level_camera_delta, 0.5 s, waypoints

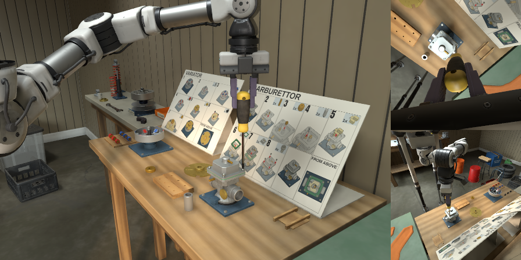R 111 182 748, 1 100 1, 100 -1 -4, 31. Base. Camera 462, -1 32 95, 100 3 0

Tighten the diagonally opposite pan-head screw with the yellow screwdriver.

R500505500500480500491
